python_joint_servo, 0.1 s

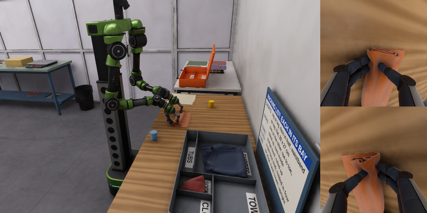R joints -32 -19 108 -48 -43 -121, 440 -91 24, 36 0 -93, -93 7 -36, 20, tips 0 -22 146, 12 15 147, -12 16 147. L joints -33 -18 107 -48 -44 -121, 444 84 24, 36 1 -93, 93 6 36, 17, tips 0 18 146, 12 -16 147, -12 -15 147. Torso joints 678. Base. Camera 684 -1526 849, -22 88 -42, 97 22 -5
right.servo_j([-0.565, -0.337, 1.881, -0.832, -0.758, -2.113])
right.gripper.move(0.020)
right.move_thumb(0.000, -0.022, 0.146)
right.move_index(0.012, 0.015, 0.147)
right.move_middle(-0.012, 0.016, 0.147)
left.servo_j([-0.577, -0.319, 1.868, -0.833, -0.763, -2.120])
left.gripper.move(0.017)
left.move_thumb(0.000, 0.018, 0.146)
left.move_index(0.012, -0.016, 0.147)
left.move_middle(-0.012, -0.015, 0.147)
torso.move(0.678)
base.move(0.000, 0.000, 0.000)

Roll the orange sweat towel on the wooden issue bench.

right.servo_j([-0.577, -0.342, 1.863, -0.917, -0.731, -2.036])
right.gripper.move(0.004)
right.move_thumb(0.000, -0.020, 0.145)
right.move_index(0.012, 0.009, 0.146)
right.move_middle(-0.012, 0.009, 0.146)
left.servo_j([-0.588, -0.325, 1.850, -0.914, -0.740, -2.043])
left.gripper.move(0.000)
left.move_thumb(0.000, 0.017, 0.146)
left.move_index(0.012, -0.011, 0.146)
left.move_middle(-0.012, -0.008, 0.147)
